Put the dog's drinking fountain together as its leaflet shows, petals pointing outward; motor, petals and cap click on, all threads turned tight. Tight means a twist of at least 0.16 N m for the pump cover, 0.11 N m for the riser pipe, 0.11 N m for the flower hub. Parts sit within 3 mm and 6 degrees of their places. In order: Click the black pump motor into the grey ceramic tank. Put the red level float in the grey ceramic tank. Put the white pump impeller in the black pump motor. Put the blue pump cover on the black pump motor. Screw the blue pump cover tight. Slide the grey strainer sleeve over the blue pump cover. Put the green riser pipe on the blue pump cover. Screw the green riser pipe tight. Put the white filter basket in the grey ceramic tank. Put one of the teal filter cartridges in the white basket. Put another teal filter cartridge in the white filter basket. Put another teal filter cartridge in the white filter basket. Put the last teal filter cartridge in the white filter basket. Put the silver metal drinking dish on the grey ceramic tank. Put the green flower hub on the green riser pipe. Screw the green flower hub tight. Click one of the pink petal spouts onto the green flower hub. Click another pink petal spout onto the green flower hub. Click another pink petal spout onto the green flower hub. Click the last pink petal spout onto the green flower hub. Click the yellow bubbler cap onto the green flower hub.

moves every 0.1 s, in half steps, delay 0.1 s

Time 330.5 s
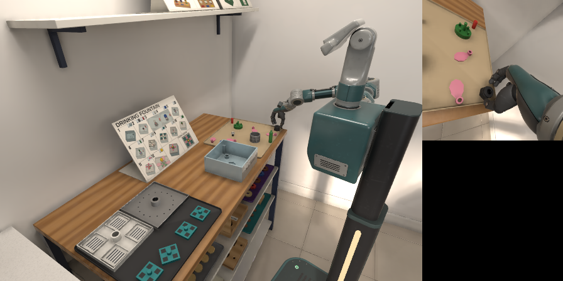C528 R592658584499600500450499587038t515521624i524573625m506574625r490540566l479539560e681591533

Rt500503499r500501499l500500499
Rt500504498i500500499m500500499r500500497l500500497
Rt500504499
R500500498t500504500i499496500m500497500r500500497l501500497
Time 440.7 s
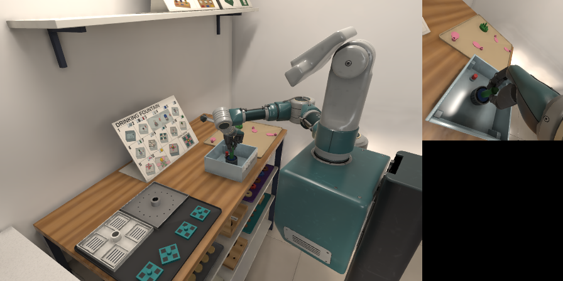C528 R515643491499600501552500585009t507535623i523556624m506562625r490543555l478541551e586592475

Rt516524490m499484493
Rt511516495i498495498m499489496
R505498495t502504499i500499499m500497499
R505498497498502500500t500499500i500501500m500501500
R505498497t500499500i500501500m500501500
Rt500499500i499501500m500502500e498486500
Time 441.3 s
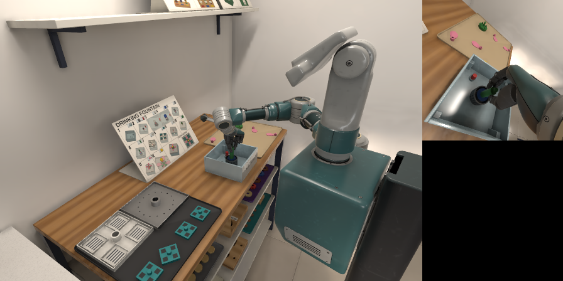C528 R515643491499600500553500585012t507533623i524558624m506563625r490543555l478541551e586592475

Rt500498500i499501500m500503500
Rt502494500i499505500m500505500r500499502l500499501
Rt505494501i500507500m500502500r500496504l500498505
Rt506496501i500508500r500499505l500499504
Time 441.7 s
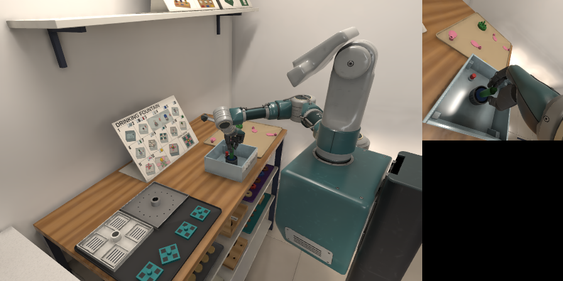C528 R516643491499600500553501585022t508529623i524563625m506567625r490542557l478541551e586590475

Rt505499501i500503501r500499503
Rr500501504l501499504
R498498499r500500504l501499504
Rt501500500l501499504
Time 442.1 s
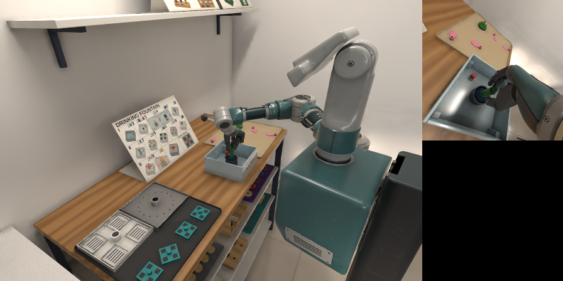C528 R516643491499600500553501585026t514526624i524567626m506567625r490541562l478539557e586590475

R499498496r500500502
Rl500500501
Rr500499501
R501484498r500499501e500488502
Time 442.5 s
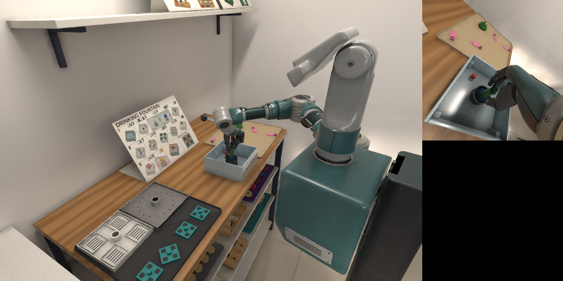C528 R515643491499600500553501585026t515526624i524567626m506567625r490541565l479539560e585590475

R500466498
R499446496e500450498
R499438496e499434496
R499440496e501436494
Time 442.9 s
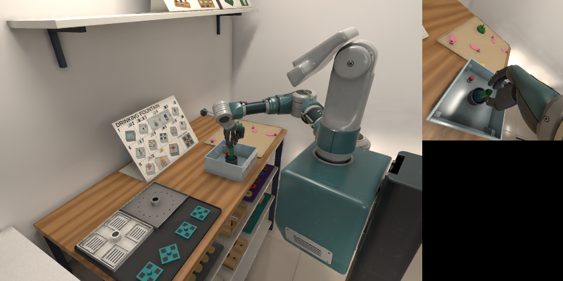C528 R515635491499600500553501585026t515526624i524567626m506567625r490540566l479539560e585585475

R499458496e501452494
R500476498e501472496
hold
hold
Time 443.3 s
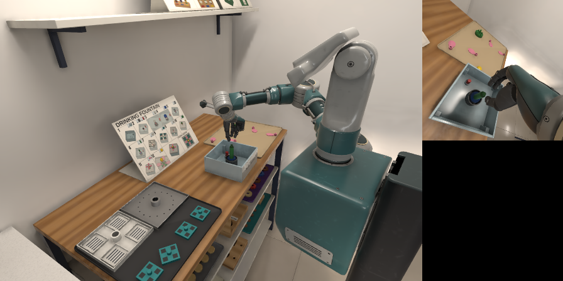C528 R515628491499600500553501585026t515526624i524567626m506567625r490540566l479539560e585574474

hold
R501498496 B500502500
B497512500
B494527500
B491542500
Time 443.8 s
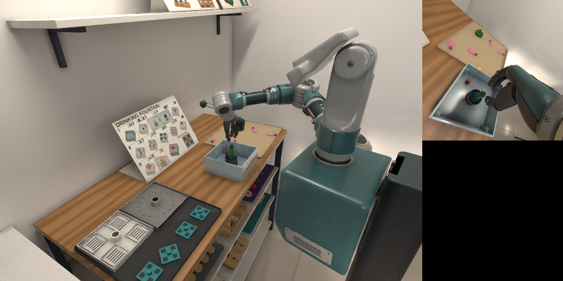C528 R515628491499600500553501585026t515526624i524567626m506567625r490540566l479539560e585574473

B490549501
B490547501
B492537500
B496520499
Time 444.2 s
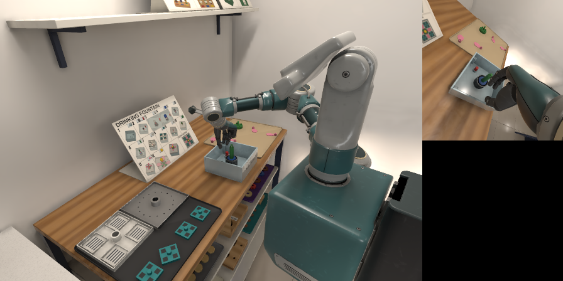C528 R504627472499600500553500585026t515526624i524567626m506567625r490540566l479539560e574574456

hold
hold
hold
hold
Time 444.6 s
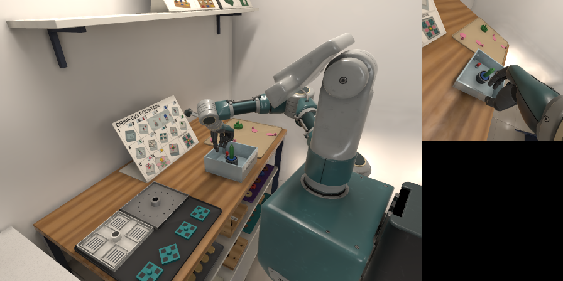C528 R502628468499600500553500585026t515526624i524567626m506567625r490540566l479539560e572574452

hold
hold
hold
hold
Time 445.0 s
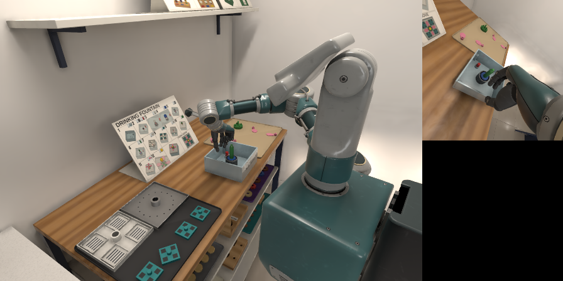C528 R502628469499600500553501585026t515526624i524567626m506567625r490540566l479539560e572574452

hold
hold
R486498485500494500500t500497500i500503500m500503500e491488498
R470498470500484500500t500492500i500509500m500509500e480476494
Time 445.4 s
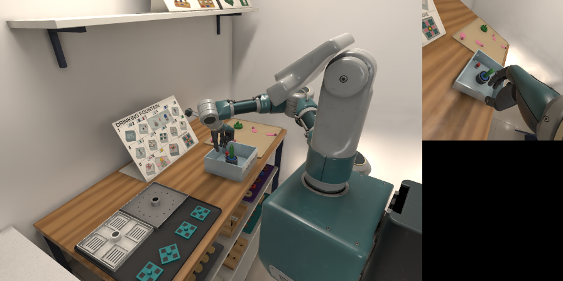C528 R502628469499600500553501585026t515526624i524567626m506567625r490540566l479539560e572574452

R450502452500474500500t500492500e465464490
R436508439500468500500e452470489
R429512432502464500500e446486490
R429518432500464500500e444498490
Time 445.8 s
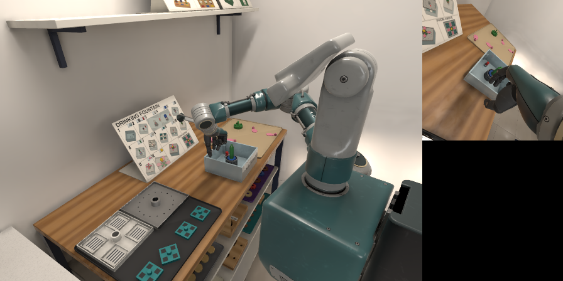C528 R493628460499600500538501592042t515518624i524576626m506576625r490540566l479539560e565568450

R431518434500464500500
R431518432500464500500
R428518430500462502500
R429518432500462502500e443506483
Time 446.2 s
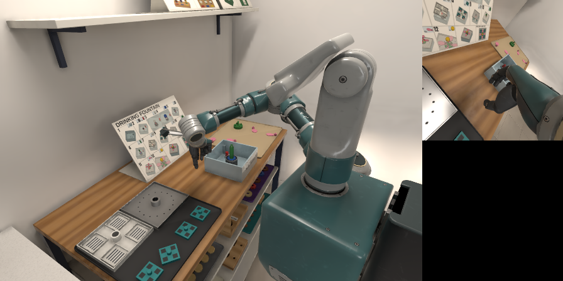C528 R478633446500600500512500599043t515518624i524576626m506576625r490540566l479539560e552568448

R429518432500464500500e444502480
R429518432500464500500e444512480
R429520432500464502500e446526482
R429520432500464502500
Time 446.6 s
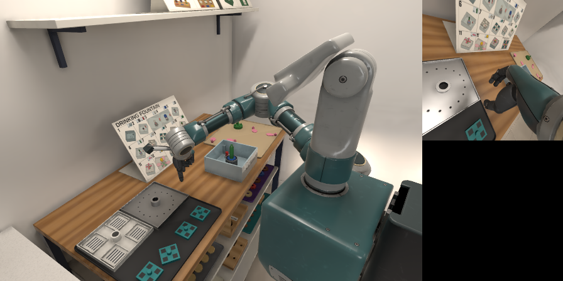C528 R463637432500600500485500599043t515518624i524576626m506576625r490540566l479539560e540569443

R431520434500464500500
R429518432500462500500
R429520432500462502500e450512469
R429520432500464502500
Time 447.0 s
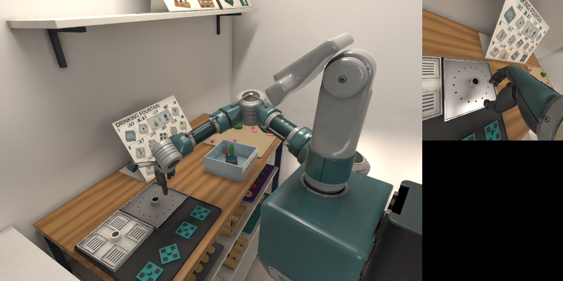C528 R450641420500600500462500593043t515518624i524576626m506576625r490540566l479539560e528574438

R431520434500464502500
R431520434500464500500
R429520434500464500500e454520459
R429522432499464502500e453520456
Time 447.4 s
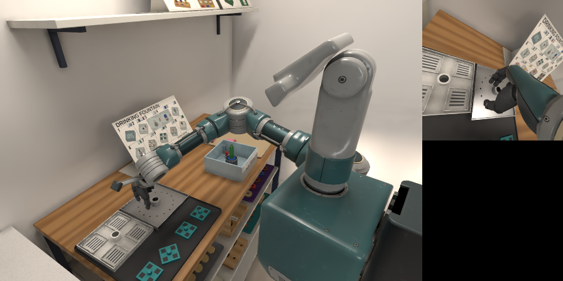C528 R433646405500600500436500577043t515518624i524576626m506576625r490540566l479539560e517578430

R431524432500464502500
R434526437500464502500e459542458
R447526449500472502500e470556468
R463524465500480502500e480552478
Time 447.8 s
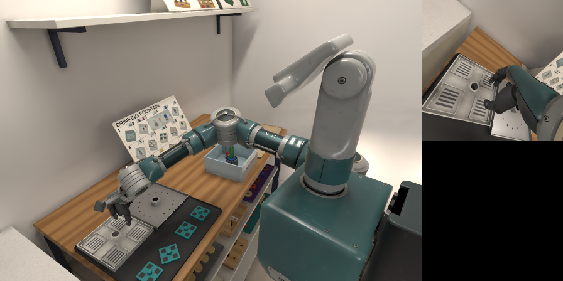C528 R418651391500600500418500557043t515518624i524576626m506576625r490540566l479539560e508583421

R483514481
R497504495
hold
hold
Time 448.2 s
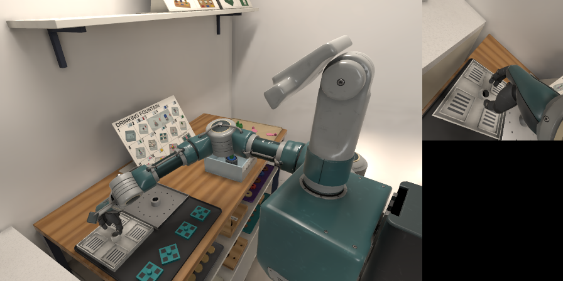C528 R412654386500600500413500550043t515518624i524576626m506576625r490540566l479539560e505590418

hold
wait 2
R504500499
hold
hold
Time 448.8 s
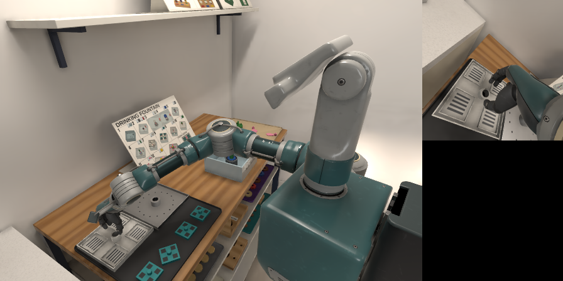C528 R413654386499600500413500550043t515518624i524576626m506576625r490540566l479539560e505590418

hold
R500510498498500499500e500518498
R500522498e502534500
R500530498e501544498
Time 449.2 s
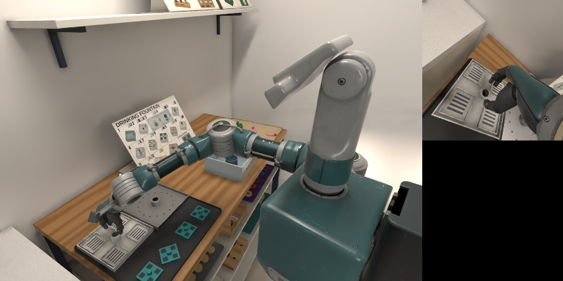C528 R413654386500600500413500550043t515518624i524576626m506576625r490540566l479539560e505591418

R501532498t500505500i500497500m500497500e503550497
R501526498t500510500i500491500m500491500e503540497
R501522498t500503500i500496500m500497500e501530496
R501512498t501507499i500497499m500497499r500500499l500500499e501518498
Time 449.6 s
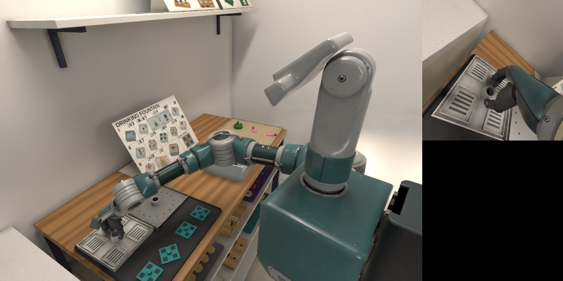C528 R413661386500600499413501550035t515522625i524572626m506572626r490540566l479539560e506600418

R501504498t500502500i500497500m500497500r500500501l501500500
Rt500504500i500495500m500495500
Rt500498500m500499500r500500501
Rt500504499i500498499m500498499r500500499
